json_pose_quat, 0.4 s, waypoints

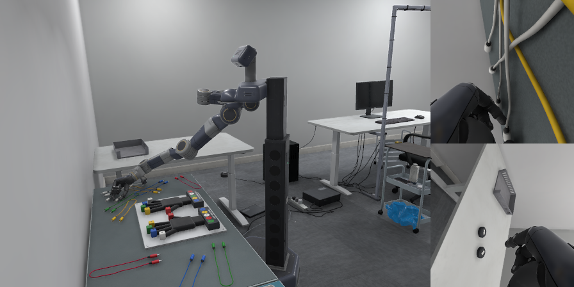R 321 -448 1074, 20 -61 -77, 95 31 0, 72, tips 15 -12 123, 15 106 124, 6 43 74, -10 40 66, -21 39 60. L 658 445 770, -19 81 -56, -97 -25 -3, 12, tips 13 -27 124, 15 -65 125, 6 -43 74, -10 -40 66, -22 -39 59. Base. Camera -403 1696 1451, 35 -90 -25, -94 -35 -4
{"right": {"position": [0.321, -0.448, 1.074], "rotation": [0.275, 0.553, 0.760, -0.202], "gripper": 0.072, "thumb": [0.015, -0.012, 0.123], "index": [0.015, 0.106, 0.124], "middle": [0.006, 0.043, 0.074], "ring": [-0.010, 0.040, 0.066], "little": [-0.021, 0.039, 0.060]}, "left": {"position": [0.658, 0.445, 0.770], "rotation": [0.298, -0.702, 0.535, 0.363], "gripper": 0.012, "thumb": [0.013, -0.027, 0.124], "index": [0.015, -0.065, 0.125], "middle": [0.006, -0.043, 0.074], "ring": [-0.010, -0.040, 0.066], "little": [-0.022, -0.039, 0.059]}, "base": [0.000, 0.000, 0.000]}

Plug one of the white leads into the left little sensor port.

{"right": {"position": [0.321, -0.447, 1.074], "rotation": [0.276, 0.553, 0.760, -0.202], "index": [0.016, 0.106, 0.124], "little": [-0.021, 0.038, 0.060]}, "left": {"position": [0.657, 0.446, 0.766], "rotation": [0.297, -0.704, 0.533, 0.365], "gripper": 0.000, "thumb": [0.016, -0.041, 0.121], "index": [0.017, -0.053, 0.122], "middle": [0.006, -0.043, 0.071], "ring": [-0.010, -0.040, 0.063], "little": [-0.021, -0.039, 0.057]}}
